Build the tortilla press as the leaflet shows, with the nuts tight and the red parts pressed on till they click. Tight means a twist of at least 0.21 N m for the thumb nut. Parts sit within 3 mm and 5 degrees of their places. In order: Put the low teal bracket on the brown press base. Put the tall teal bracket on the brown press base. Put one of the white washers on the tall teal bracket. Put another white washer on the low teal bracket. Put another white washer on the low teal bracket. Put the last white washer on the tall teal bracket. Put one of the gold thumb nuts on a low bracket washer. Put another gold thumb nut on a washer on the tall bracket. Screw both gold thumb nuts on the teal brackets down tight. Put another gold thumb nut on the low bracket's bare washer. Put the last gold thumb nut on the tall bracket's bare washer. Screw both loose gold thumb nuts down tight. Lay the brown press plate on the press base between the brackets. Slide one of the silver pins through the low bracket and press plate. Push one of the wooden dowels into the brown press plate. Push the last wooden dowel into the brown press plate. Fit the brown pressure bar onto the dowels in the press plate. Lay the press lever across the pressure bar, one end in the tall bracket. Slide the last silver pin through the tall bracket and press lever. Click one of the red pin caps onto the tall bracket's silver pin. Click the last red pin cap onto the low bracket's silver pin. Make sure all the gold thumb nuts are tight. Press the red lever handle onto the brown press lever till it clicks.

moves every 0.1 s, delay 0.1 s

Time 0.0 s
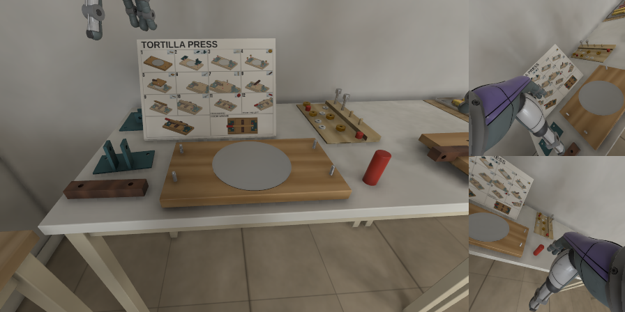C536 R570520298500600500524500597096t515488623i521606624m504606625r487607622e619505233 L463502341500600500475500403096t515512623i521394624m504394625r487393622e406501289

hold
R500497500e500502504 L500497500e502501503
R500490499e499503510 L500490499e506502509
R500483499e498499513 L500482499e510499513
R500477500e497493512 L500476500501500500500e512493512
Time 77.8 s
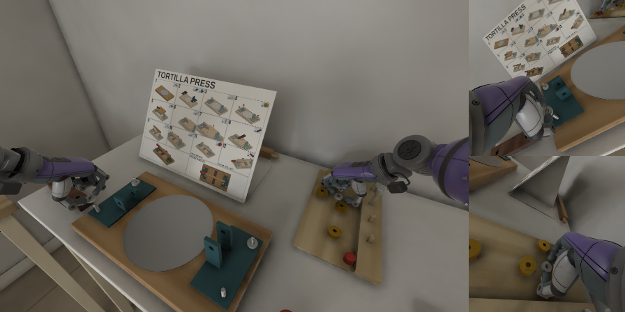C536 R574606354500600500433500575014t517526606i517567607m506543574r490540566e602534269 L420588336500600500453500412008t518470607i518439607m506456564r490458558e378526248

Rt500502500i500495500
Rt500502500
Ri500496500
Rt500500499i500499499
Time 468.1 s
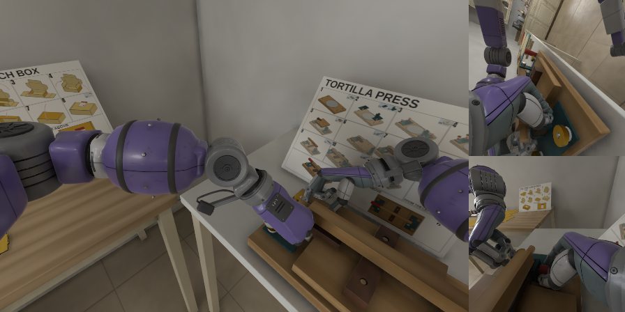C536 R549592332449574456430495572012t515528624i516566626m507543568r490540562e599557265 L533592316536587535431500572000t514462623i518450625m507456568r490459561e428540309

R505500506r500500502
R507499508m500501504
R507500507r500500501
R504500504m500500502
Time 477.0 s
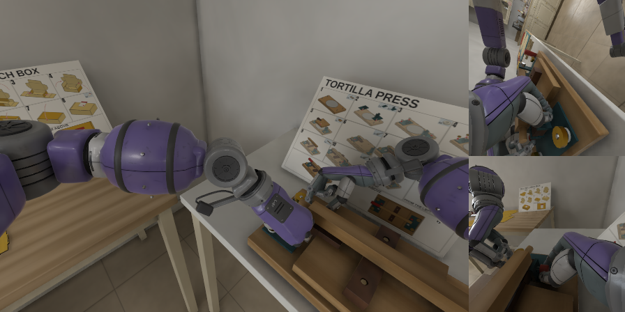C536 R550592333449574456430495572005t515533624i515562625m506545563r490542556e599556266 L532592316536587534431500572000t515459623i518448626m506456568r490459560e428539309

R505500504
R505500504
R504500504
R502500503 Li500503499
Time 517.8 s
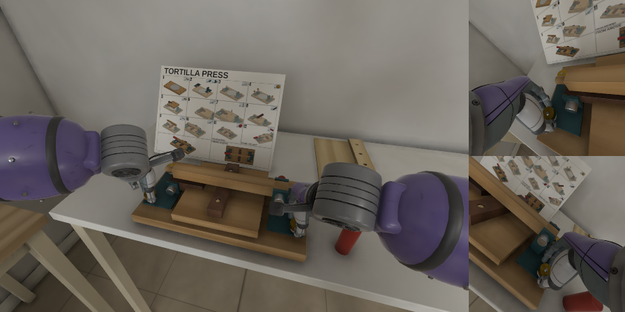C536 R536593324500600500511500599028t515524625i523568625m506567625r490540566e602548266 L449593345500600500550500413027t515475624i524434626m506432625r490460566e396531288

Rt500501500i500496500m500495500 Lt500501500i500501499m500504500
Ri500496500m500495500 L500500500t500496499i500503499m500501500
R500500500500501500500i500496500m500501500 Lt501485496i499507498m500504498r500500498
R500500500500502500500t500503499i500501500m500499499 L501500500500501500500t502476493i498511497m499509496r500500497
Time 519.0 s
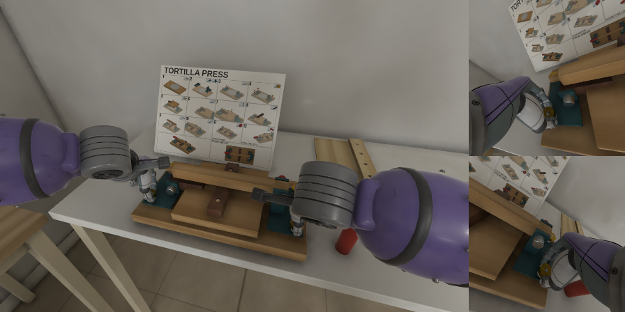C536 R536593324500600500540500592020t510526624i524561625m506562625r490540561e596550271 L449592345500600500522500402020t520472624i523437626m505438624r490460559e391530282

R501500500500515499500t511526491e488500509 L501500501500515499500
R501500500500515499500i498490496r500501498e488494510 L501500501500516499500t492477492r500499499
R501500500500515500500t514526492m500485493r500501498e489491510 L502500500500516500500t490476491m500507497r500499499
R501500500500515500500e490489510 L502500500500515500500t488476491r500499499
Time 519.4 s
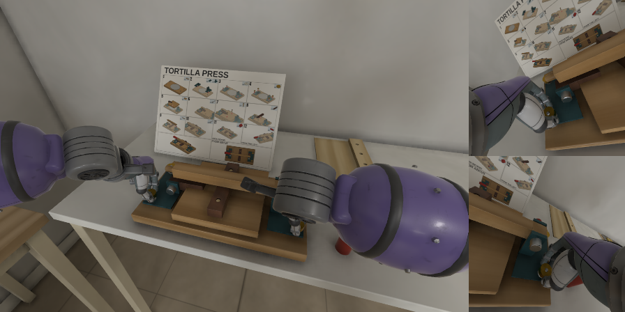C536 R537593324500600501561499580019t507527623i524560625m506562626r490541557e591549275 L449593345500600500498500400019t523472624i523436626m506439624r490458557e388530277

R501499500499516500500t516526492m499484493r500501499e488489511 L502500500500515500500
R500499500499515500500t517527491r499501499e490490509 L501500500500515500500t487477491m501508497r500499499
R500500500500509500500 L500500500500510500500
Rt519527491 L500500501t485477491
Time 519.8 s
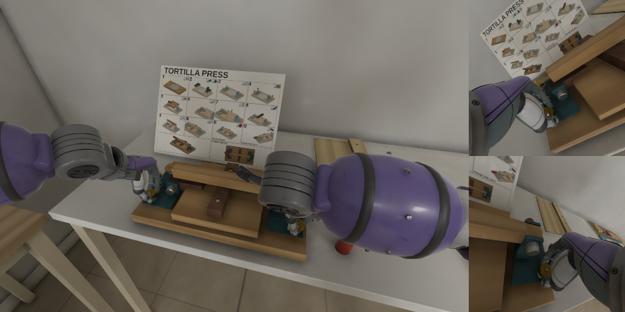C536 R537593324500600500575500567020t507526624i525559625m507563626r490542556e587545278 L450593345500600500479500402019t523471624i524438625m505437624r490457556e387530274

Li499508497m500511496
hold
Rt506520494i498493497m499487494 Lt494484495i500505498m500508497
R501500499500499500500t501507498i499498499m500495498e503495500 L496500501500497500500t496494499i500502500m500503499
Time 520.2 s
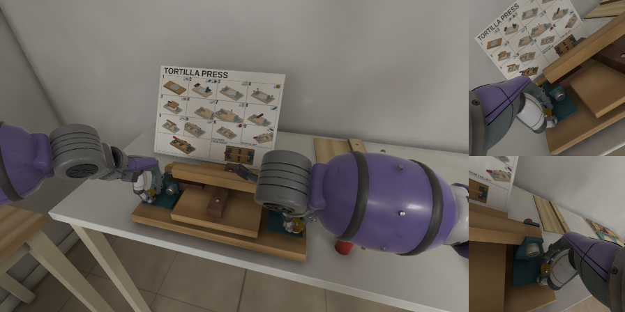C536 R536593324500600500576500565019t518527624i524559624m507563626r489543555e587545279 L451593345500600500476500403017t520471624i523442624m506436625r490457556e387530274

R501500499500495500500t498499500i500501500m500501500e505490499 L496500501500494500500t500501500i500499500m500499500
R501500499499492500500t499499500i500501500m500501500e508487498 L496500501500491501500i499499500m500499500
R501500500499488500500t499498500i500502500m500502500 L497501501500487501500t499501500i499498500m500498500
R500500500500476500500t499498500i500502500m500502500 L497501500499475500500t498501500i499498500m500498500
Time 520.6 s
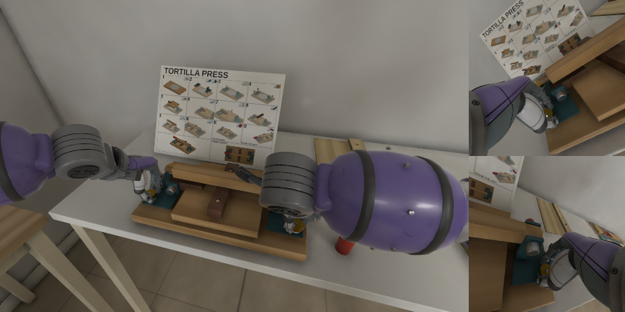C536 R536593324500600500571500570023t517524624i524561625m507564626r489543555e589541278 L450592345500600501483501401021t522473624i524440625m506435625r490457556e387530275

R500500500500464500500t499495500i500507501m500507500r500499502 L497500500499463500500t497505500i500492500m500494500r500501502
R500500500500459500500t499495500i500509501m500507500r500499505 L498500500500458501500t495507500i500490500m500494500r500501505e521498529
R499500500500460500500m500505499r501498507 L499500500500461501500t494507500i500490500m500496500r500503506
R499499500500474501500t499500500i499504500r501498506 L500500500501476500500t496502500i500495500r500502507
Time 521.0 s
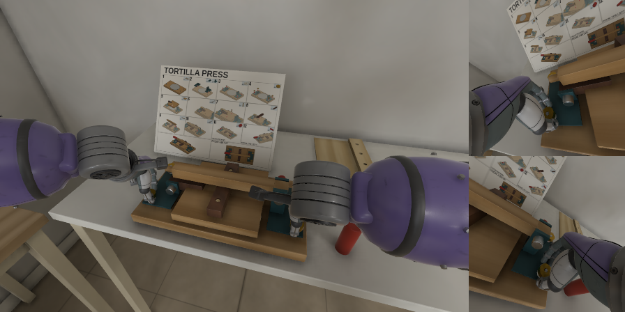C536 R537593324500600500533500594034t516520624i524567625m507570626r489542558e598538272 L449593345500600500530500405031t519477624i523432625m506429625r490458558e392530283

R500500500500490501500t499503500i499502500r500499505 L500501500500491500500t498499500i500499500r500501505
R499499500 Lr500500504
Rr500500502 Li500501500
Rt500503500i500497500m499497500r500500502 Lt500497500i500502500m500502500
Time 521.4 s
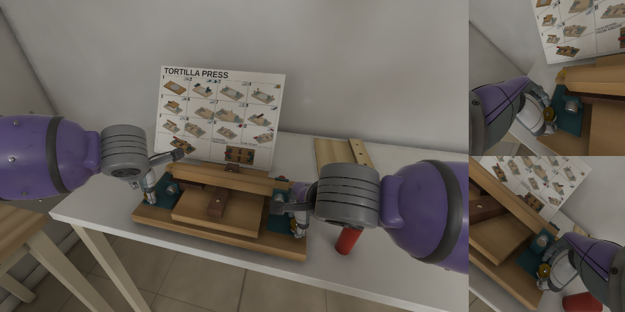C536 R536593324500600500511500599035t515521624i523571625m507572625r490540565e603538268 L449593345500600500550500413036t515479624i523428625m506428625r490460566e396530288

Rt500505500i500495500m499495500 Lt500496500i500504500m500505500
R500500499t500505500i500495500 L501499500t500496500
Rt500500499i500495500m500495500 Lt500496500i500504500m501505500
Rt500499500i500495500m500495500 L500500500t500496500i500504500m501505500
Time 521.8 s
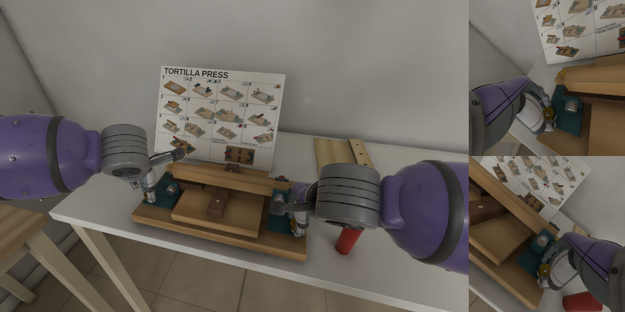C536 R536593324500600500511500599028t515524625i523567625m506567625r490540566e603538268 L450593346500600500550500413028t515475624i523431625m506432625r490460566e396530288

Ri500495500m500495500 Li500504500m500505500
Ri500495500m500495500 L500500500500501500500t500501500i500504500m499500500
Rt500505499i500498499m500498499r500500499 Li500504500m500499500
Rt501515496i499494497m500494497r500500497 Lt500501500i500504500
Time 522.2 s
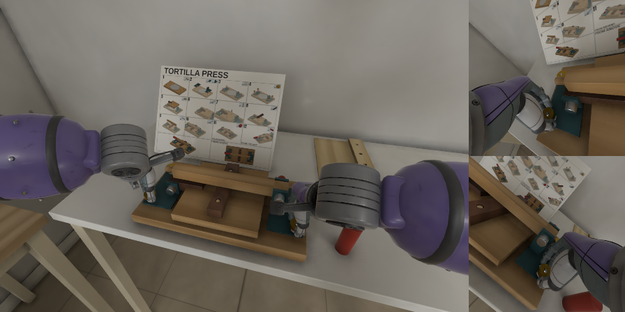C536 R536593324500600500511500599025t515523625i524562626m506563626r490540566e603538268 L450592345500600500549500413025t515475624i523436625m506434626r490460566e396530288

R500501499500501500500t502524493i498490496m500490495 Lt500499500i501500500m500501500
R500500500500502500500t502525492i498488496m500489495r500500497 L500501499500501500500t501491498i500503499m500505498r500500499
R500500500500506500500i498487496m499488495r500500497 L500501499500506500500t501487497i499505498m500507497r500500497
R500500500500510500500m499488495 L500500500500511500500t501487497i499506498
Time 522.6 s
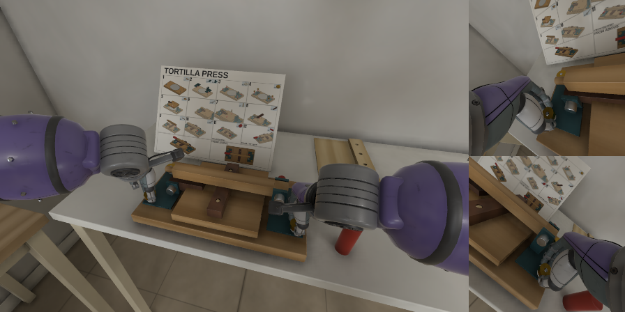C536 R536593324500600500515500599021t514526624i524561625m506562625r490540562e602538268 L450593345500600500546500411022t516473624i524437625m506435625r490460565e395531287

R500500500500513500500t503524493i498488496r500500497 L500500500500513500500t500486497i499507498m499508498r500500497
R500500500500514500500t505524493r500501497 L500500500500514500500t500484495i499508497m499508497r500500497
R501500500500515500500 L500500500500514500500t499481494i498509497m500509497
R501500500500515499500r500501497 L500500500500515500500t498479493i498511497m500509496r500500497
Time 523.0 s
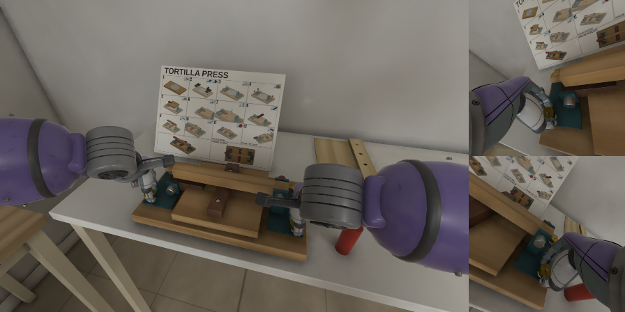C536 R536593324499600500532500595020t511526624i525561625m506562625r490541559e599539271 L450593345500600500529500404020t518472624i524437625m506437625r490460561e393531284

R501500500500515499500 L501500501500515500500t497477492i498512496m500510496r500499497
R501500500500515500500t510524493r500501498 L501500501500515500500t495477492
R500500500500514500500 L501499500501514500500t494477492r500499498
R500500500500515500500e488500509 L501499500501515500500t492477492r500499498
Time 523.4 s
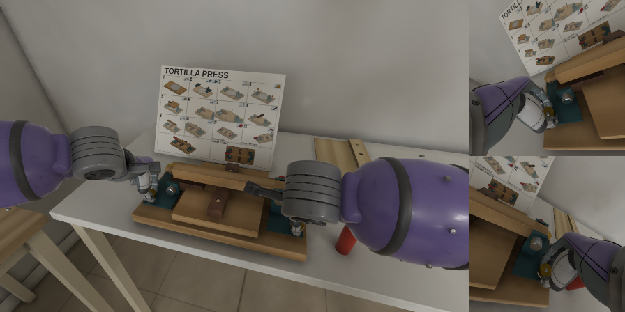C536 R537593324500600500552500585019t509527623i525560625m506562625r490542557e595541274 L450593346500600500508500400019t522472624i523437625m505438624r490459558e390531280

R500500500500515500500t513524493i497488496r500501499 L501500500500516499500
R500499500500515500500e488496509 L502500500500516499500t489477492m501507497r500499499
R500500500499515500500t516524493e488491509 L501500500500515500500
R500500500500514500500t518524492m499487494e489489508 L500499500500514500500t487478491m501509496r500499499
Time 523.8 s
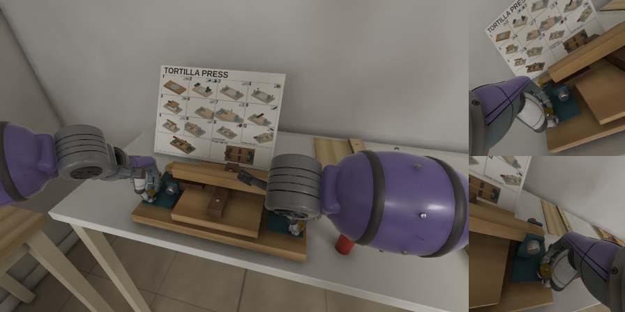C536 R536593324500600500569500572019t506527623i524559625m506562625r490543556e590541278 L450592345500600500486500401018t523471624i523438625m505437625r490458556e387531275

R500500500500509500500 L499500501500509500500t487479492i499509497m501511495
Rt520524492 Lt488479492i499506498
hold
Rt521524492i496487495
R499499501t515518495i497490496m500491496 Lt494485495i500503499m499508497
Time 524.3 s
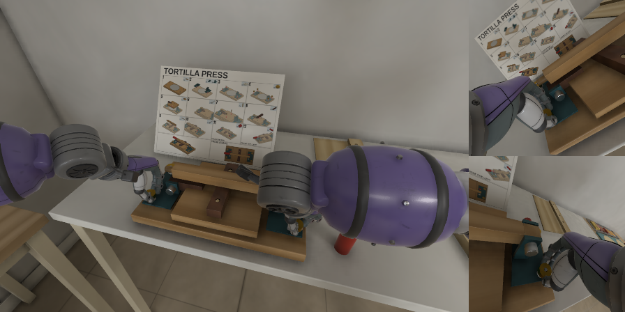C536 R537593324500600500576500565018t507528623i525560625m505561625r490543556e587538280 L451593345501600500476500403016t520470624i523442624m507436625r490457555e386531275

R499499501500499500500t505506499i499497499m500497499e500495501 L496500501500497501500t496495499i500501500m500503499
R499499501500495500500t499500500i501500500m500501500e502490500 L496500501500494501500t500501500i500499500m500499500
R499499501500492500500t500499500i500501500m500502500e504487499 L496500501500491500500i500499500
R498500501500488500500t501498500i500502500m500502500 L496500501500487500500t499501500i500498500m500498500
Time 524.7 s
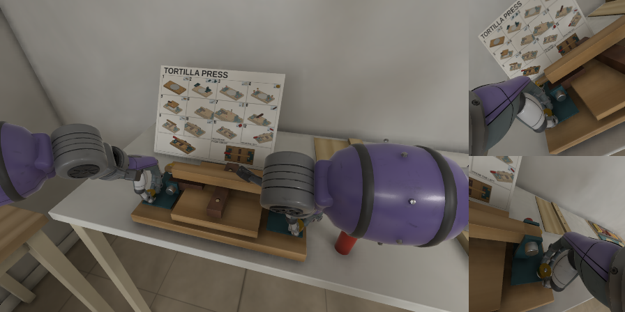C536 R537593323500600500572500569021t506526623i525561625m505562625r490543556e588536279 L450592345500600500481500402019t522471624i523440624m507435625r490457555e387531275

R499500501500477500500t501498500i500503500m500502500 L497501501499475500500t498502500i500498500m500498500e508496514
R499500500500465500500t503495500i500507500m500506500r500499502 L497501500499464500500t497505500i500493500m500495500r500501502
R500500500499459500500t506494501i499509500m501508500r500499505 L498500500500458501500t495507500i500491501m500494500r500501505
R500500500500461500500t507497501m501506500r500497506 L499500500500460501500t494506500i500490501m500496500r500501505
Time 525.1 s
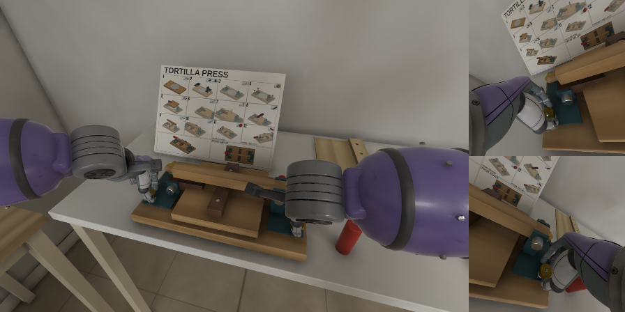C536 R536592324500600500531500595032t509521623i525568625m505569625r490542558e598532273 L450592345501600500530500405030t519476624i524433624m507430625r490458557e392530283

R500500500500476501500t505500501r500498507 L500499500500476501500t496503500i500495501r500501505
Rt503502500r500499505 L500500500500491501500t498500500r500501505
R499499500500499500500t502502500r500500504 Lr500501505
L500501500500500500500
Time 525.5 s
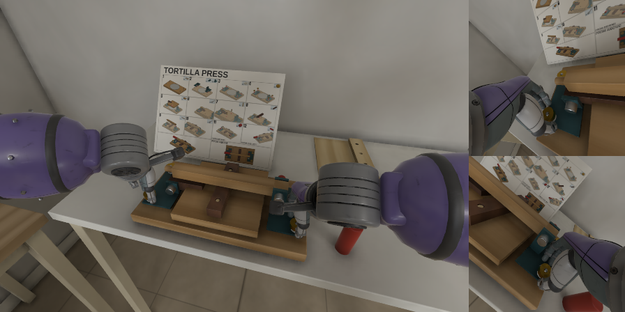C536 R536592324500600500511500599036t514521624i524572625m506571625r490540564e602531269 L449592345500600500550500413036t515479624i524428625m507428625r490459563e396530288

L500500500r500501502
Rt501502500i500498500m501498500 Lt500498500i500503500m500503500
R501501500t500504500i500495500m501496500 L500500500t500496500i500505500m500505500
Rt500504500 Lt500496500i500505500m500505500
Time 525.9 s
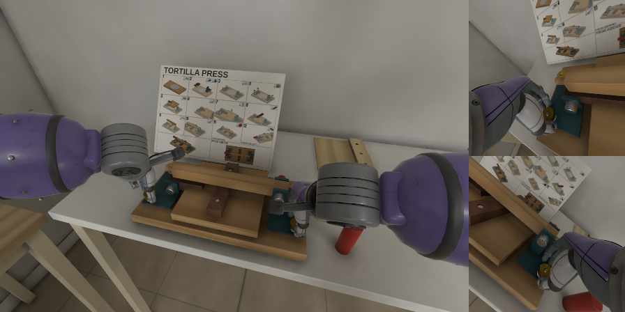C536 R536592324500600500511500599033t515523624i524571625m506571625r490540566e602531269 L449592345500600500550500413033t515478624i524429625m507429625r490460566e396530288

Rt500499500i500495500m500496500 Lt499496500i500505500m500505500
Ri500495500m500496500 L501500500500501500500t499496500i500505500m500505500
Ri500495500m500496500 Li500505500m500505500
Ri500495500m500496500 Lt500502500i500506500m499500500
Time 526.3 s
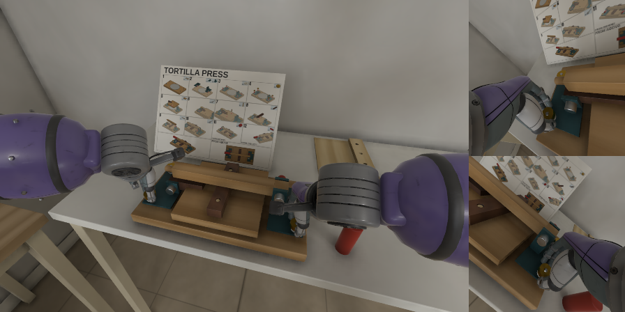C536 R536592324500600500511500599027t515522624i524563625m507565625r490540566e602532269 L450592345500600500549500413024t515474624i524436626m507435626r490460566e396530288

Ri500495500m500496500 Lt500499500i500501500m500502499
R501500500i499500500m500495500 Lt501489497i499504498m500506497r500500499
R501500500500501500500t500506499i499498499m500499499 L500500499t502481495i498508497m500510496r500500497
R500500499500502500500t501515497i498494497m499495497r500500498 L500500499500501500500t502481495i499509497
R500500499500506500500t502522494i498489496m499492495r500500497 L500500500500506500500t501483495i499509497r500500497
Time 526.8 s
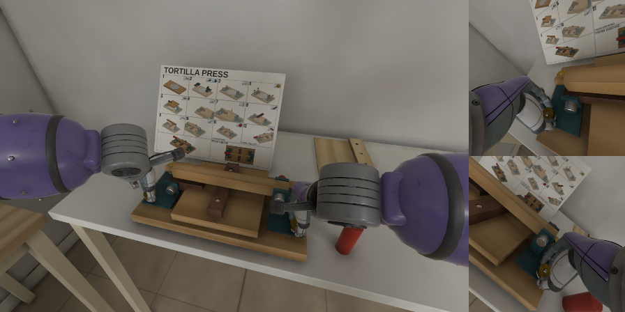C536 R537592324500600500512500599025t515522624i524562626m507562625r490540566e603532269 L450592345500600500549500413021t515473624i524438625m507435625r490460565e396530288

R500500500500510500500t502517496i499491497m499492497 L500500500500511500500m499510496r500500497
R501500500500513500500i498490497r500500497 L500500500500513500500
R501500500500514500500t503517496i498489497m500492497r500500497 L500500500500514500500t500482495i498509497r500500497
R501500500500515500500t504520494i498488496m500491496 L501500500500515500500t498480493i498510496m500510496r500499497
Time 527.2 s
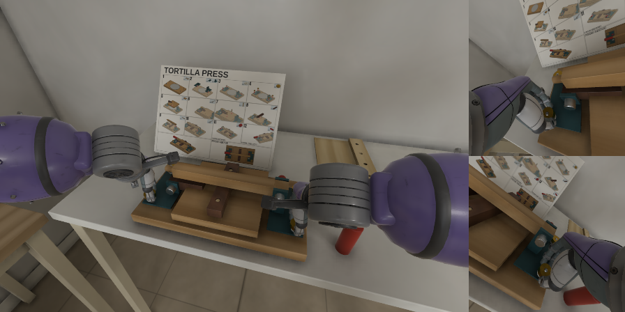C536 R537592324500600500525500597021t513525624i524561625m506561624r490540563e600533271 L450592345500600500537500407020t517472624i524438625m506436625r490460561e394530285

R501500500500515500500t505523493i498487495m500491496r500501497e488501509 L501500500500515500500t498477492i498512496m500511496
R500500500500515500500t507524493i497487495m499490496 L501499500500515500500t496476492r500499497
R500500500500515500500r500501497 L501499500500515499500r500499498
R501499500500514499500t510524493 L501500500500515499500t493476492i498513496
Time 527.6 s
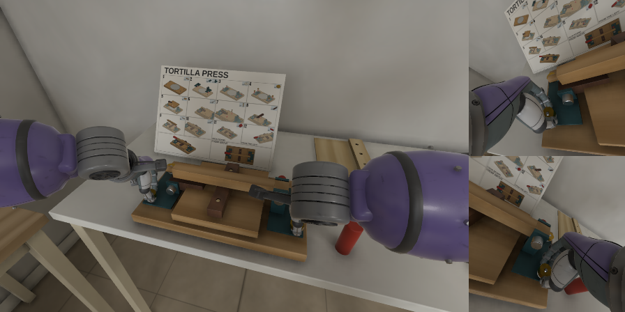C536 R537593324500600500545500589020t510526623i525560625m506561624r490541559e596534274 L450593345499600500516500401019t521472624i523437625m506438625r490459558e391530281

R501500500500514499500 L502500500500515500500
R500500500500515500500t512524493r500501499e488501508 L502500500500516500500t490477491r500499499
R500500500500515500500 L502500500500516500500
R501500500500515500500t515524493r500501499e488496508 L501500500500515500500t487477491i499514495r500499499
